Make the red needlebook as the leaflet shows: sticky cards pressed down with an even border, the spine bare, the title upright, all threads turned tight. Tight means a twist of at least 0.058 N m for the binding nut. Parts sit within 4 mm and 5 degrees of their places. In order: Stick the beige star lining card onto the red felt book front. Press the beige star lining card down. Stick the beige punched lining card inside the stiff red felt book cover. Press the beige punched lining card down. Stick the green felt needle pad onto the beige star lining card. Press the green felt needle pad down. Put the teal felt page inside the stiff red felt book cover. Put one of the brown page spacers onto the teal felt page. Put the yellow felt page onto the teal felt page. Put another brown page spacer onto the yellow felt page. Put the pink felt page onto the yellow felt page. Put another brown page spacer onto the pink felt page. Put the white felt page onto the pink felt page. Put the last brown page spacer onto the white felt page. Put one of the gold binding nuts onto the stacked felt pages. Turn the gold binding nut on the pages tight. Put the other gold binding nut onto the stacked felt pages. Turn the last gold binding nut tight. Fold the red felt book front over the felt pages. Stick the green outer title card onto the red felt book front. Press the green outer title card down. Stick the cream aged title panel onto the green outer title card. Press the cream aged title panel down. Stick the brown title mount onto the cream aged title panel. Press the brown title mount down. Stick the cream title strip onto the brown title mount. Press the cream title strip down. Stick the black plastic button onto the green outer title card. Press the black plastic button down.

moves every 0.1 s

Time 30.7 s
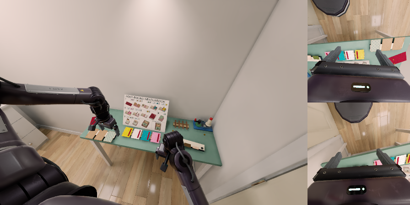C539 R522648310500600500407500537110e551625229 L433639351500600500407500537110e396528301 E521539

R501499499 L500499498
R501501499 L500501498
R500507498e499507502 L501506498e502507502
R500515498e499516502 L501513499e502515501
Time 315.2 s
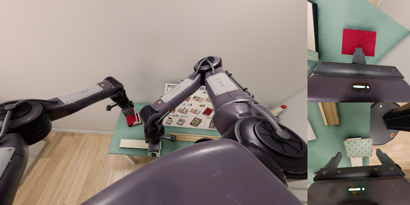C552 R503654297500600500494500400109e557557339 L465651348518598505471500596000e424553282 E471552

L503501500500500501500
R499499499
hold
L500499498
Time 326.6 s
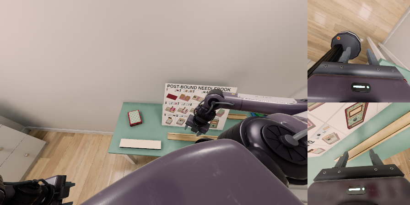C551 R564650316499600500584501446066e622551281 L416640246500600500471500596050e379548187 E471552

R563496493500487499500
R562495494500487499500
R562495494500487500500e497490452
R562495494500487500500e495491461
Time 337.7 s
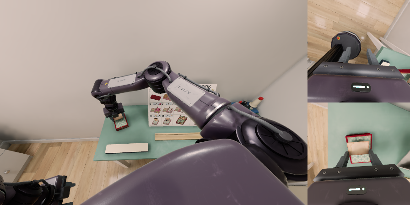C551 R442654343500600500592500539061e509555328 L417641246500600500471500596050e380549187 E471552

hold
R502499500
hold
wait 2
R504504499
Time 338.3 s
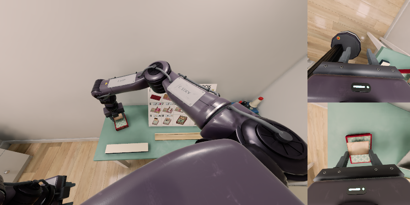C551 R442654343500600500592500539061e509555328 L417641246500600500471500596050e380549187 E471552

R507508499
R506508499
R503506500500501500500
R502504500
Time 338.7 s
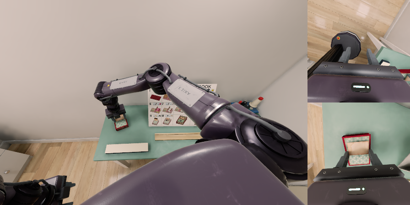C551 R444658343500600500592500538061e510557328 L416641246500600500471500596050e380549187 E471552

R502503499500500500510
R501502499500500500507
R501500499
hold
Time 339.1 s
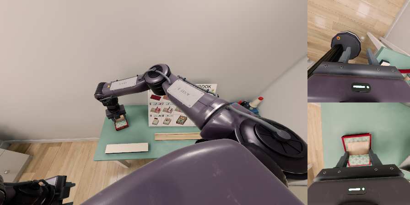C551 R444659343500600500592500538065e509558327 L417641246500600500471500596050e380549187 E471552

hold
hold
hold
hold
R500498504
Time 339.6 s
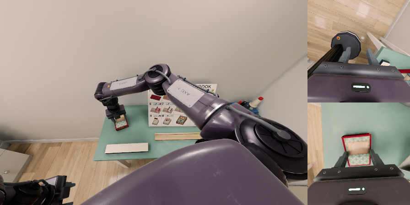C551 R444659343500600500592500538068e509558328 L417641246500600500471500596050e380549187 E471552

R498497508
R497498508
R498499506
R500499503
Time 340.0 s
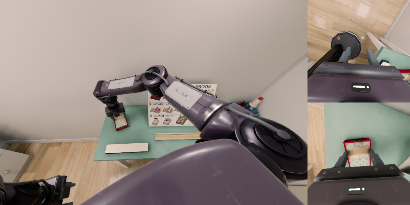C551 R442658347500600500592500538068e507558326 L417641246500600500471500596050e380548187 E471552

hold
hold
R502499499501500500460
R502499499501500500460
R502499500500500501460
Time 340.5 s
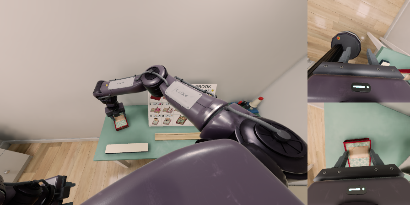C551 R442658347501600501592499538068e507558326 L417641246500600500471500596050e380549187 E471552

hold
R501499499500500500460
R501499499500500500473
hold
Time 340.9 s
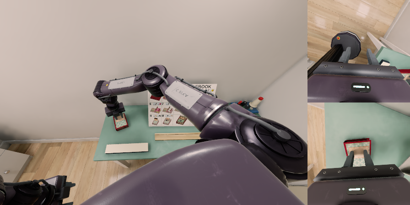C551 R442658347500600500592500538027e507558326 L417641246500600500471500596050e380549187 E471552

hold
R502500499
R502501499
R502503499
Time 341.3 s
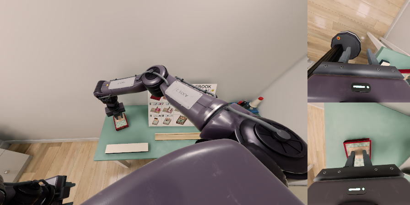C551 R442659347500600500592500538024e507558326 L417641246500600500471500596050e380549187 E471552

R502503499
R502503499
hold
hold
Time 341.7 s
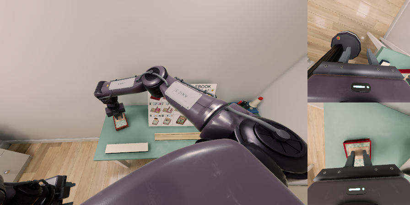C551 R442659347499600500592500538024e507559326 L416641246500600500471500596050e379549187 E471552

hold
R502500499
R502496499
R503486498
R508477496500500500533
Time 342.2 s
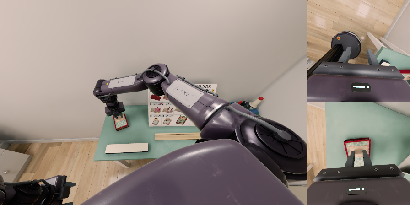C551 R443655346500600500592500538024e508557326 L417641246500600500471500596050e380548187 E471552

R525481489500502500500e525484518
R542491482500503500500
R552497477500503500500
R555499475500504500500
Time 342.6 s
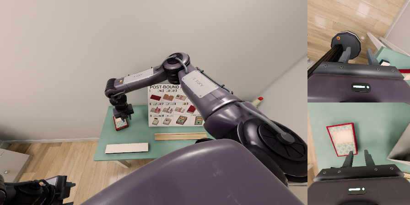C551 R458652340500600501594500535034e525552336 L417641246500600500471500596050e380549187 E471552

R555499473499504500500
R554499473499504500500
R555500473500504499500e544498505
R556500473500503499500e544496502
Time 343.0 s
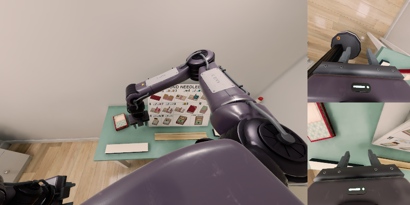C551 R485652326500600501596500528057e547551340 L416641246500600500471500596050e379549187 E471552

R555500474499503500500
R555500475499504500500
R556500474500504499500
R555500474500504499500
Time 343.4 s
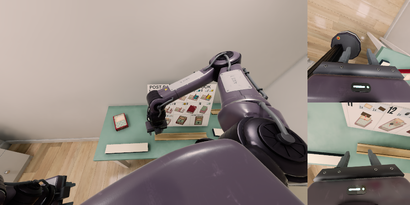C551 R506652316500600501597500523057e569551337 L416641246500600500471500596050e379549187 E471552

R555500475499504500500
R555500476499504500500
R555500480500504500500
R554500484500503500500
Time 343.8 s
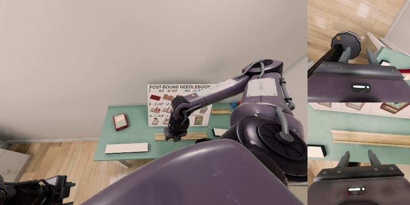C551 R533652305499600500599501516057e595552325 L416641246500600500471500596050e379549187 E471552

R552500488500503499500
R550500491500504499500
R552501495500504500500
R556501499500504500500e534484414
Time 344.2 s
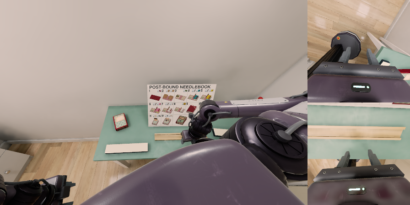C551 R555653302499600500599501511057e619550292 L416641246500600500471500596050e379549187 E471552

R560500502500504499500e519479420
R562500504500504499500e508480428 Le500501501
R560501505501504500500e500483443
R560500504500503500500e496486454
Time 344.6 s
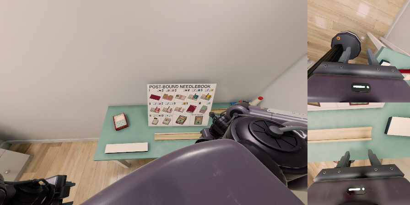C551 R579653303500600500600500505057e623541261 L416641246500600500471501596050e378549188 E471552

R559499504500504500500e495489467
R560501504501504499500e495492477
R560501504501504499500e496493484
R560500504500504500500e498496492
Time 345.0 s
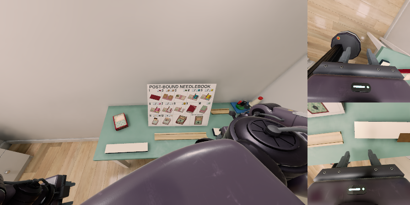C551 R609653306500600500600500498057e621537249 L416641246500600500471500596050e378549188 E471552

R560500504500504500500e499499497
R559500504500504500500
R557500504500504500500
R552500503500503499500e503503510
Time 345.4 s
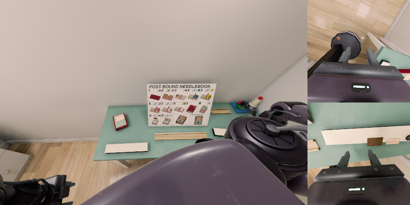C551 R635653307499600500600501492057e621536251 L416640246500600500471500596050e378549188 E471552

R543500502500503499500
R530500501
R518500500
R507499500
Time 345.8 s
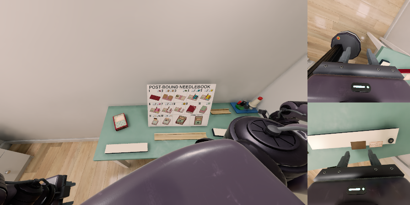C551 R647654308500600500600500490057e622538255 L416641246500600500471500596050e378549188 E471552

hold
hold
R499499499501501500500
hold
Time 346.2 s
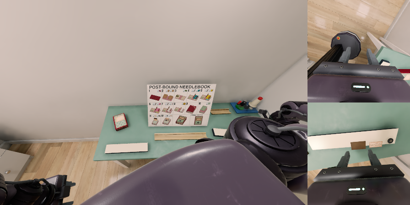C551 R647654308500600500599500490057e622538254 L416641246500600500471500596050e378549188 E471552

R500502498
R499510498
R499516499
R500515499
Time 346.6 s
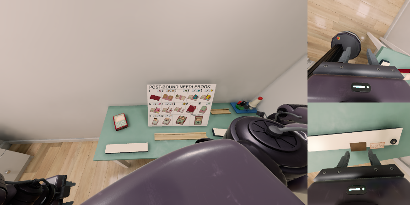C551 R647659308500600501599500490057e623540256 L416641246500600500471500596050e378549188 E471552

R500512499500501500500
R499509499
R499506499
hold
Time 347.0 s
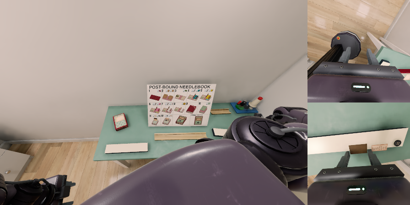C551 R647663308500600500599500489057e623542258 L416641246500600500471500596050e378549188 E471552

hold
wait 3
R498500498
hold
hold
